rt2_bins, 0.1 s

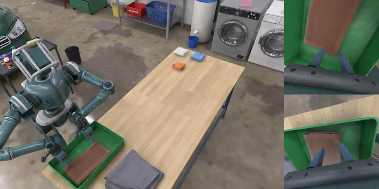R 394 -249 95, 23 1 -97, -97 -8 -23, 46. L 399 -26 96, 28 0 -96, -96 -8 -28, 46. Base. Camera 1247 -454 1350, -45 56 -69, 80 60 -4

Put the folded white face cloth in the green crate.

0 128 128 131 128 128 131 141 128 128 132 127 129 131 141 128 128 128
